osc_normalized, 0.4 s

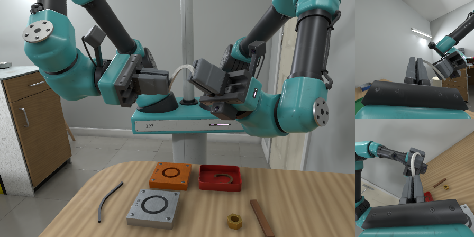R 637 -49 1069, 17 98 -7, 87 -18 -45, 4. L 676 19 1092, 38 -73 57, -76 -60 -27, 4. Camera 1085 0 1165, -94 -5 -35, -4 100 -4

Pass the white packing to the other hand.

[-0.012, -0.011, -0.002, 0.069, -0.129, -0.129, 1.00, -0.004, -0.040, -0.001, -0.247, 0.303, -0.095, 1.00]
